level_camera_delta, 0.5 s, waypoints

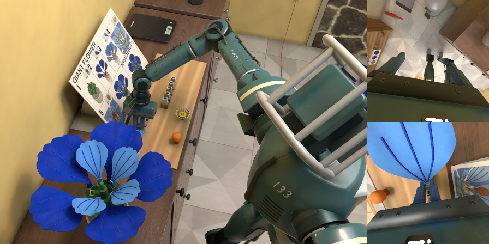R -106 1193 927, -6 97 -24, -97 0 23, 11. L 13 944 220, 0 100 0, -21 0 98, 110. Base. Camera 1242, 4 78 63, 100 -5 0

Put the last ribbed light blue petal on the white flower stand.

R495351479499517501498 L500500500 B500500500
